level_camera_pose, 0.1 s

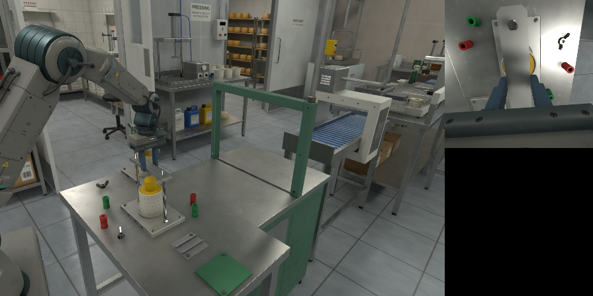R -233 455 879, 0 100 0, -70 0 -71, 36. Base. Camera 663, 2 40 92, 100 -4 0
R442614470500600500430500429036 B500500500

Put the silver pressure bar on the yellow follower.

R442618470500600500430500429026
